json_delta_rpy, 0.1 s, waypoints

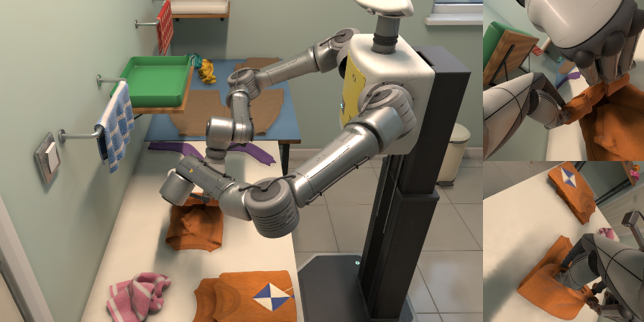R 547 78 116, 21 -37 -90, -1 92 -38, 0, tips 17 40 134, 19 59 134, 7 49 67, -11 47 60. L 661 80 115, 21 -33 -92, 0 94 -33, 0, tips 17 -42 133, 18 -61 134, 8 -48 68, -11 -47 61. Base. Camera 453 1150 984, 0 -82 -57, -100 0 -1

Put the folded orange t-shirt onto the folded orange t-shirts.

{"right": {"position": {"x": 0.0, "y": 40.0, "z": -10.0}, "rotation": {"roll": 1.3, "pitch": -0.5, "yaw": 0.1}, "thumb": {"thumb_x": 2.0, "thumb_y": 16.0, "thumb_z": -6.0}, "index": {"index_x": 1.8, "index_y": -14.7, "index_z": -6.1}, "middle": {"middle_x": 0.9, "middle_y": -0.8, "middle_z": 0.7}, "ring": {"ring_x": 0.0, "ring_y": 0.1, "ring_z": 0.0}}, "left": {"position": {"x": 0.0, "y": 40.0, "z": -10.0}, "rotation": {"roll": 1.3, "pitch": -0.2, "yaw": 0.0}, "thumb": {"thumb_x": 0.1, "thumb_y": -13.4, "thumb_z": -5.3}, "index": {"index_x": 2.0, "index_y": 13.3, "index_z": -5.1}, "middle": {"middle_x": 0.0, "middle_y": -0.1, "middle_z": 0.0}, "ring": {"ring_x": 0.0, "ring_y": -0.1, "ring_z": 0.0}}, "base": {"forward": 0.1, "left": 0.0, "turn_left": 0.0}}
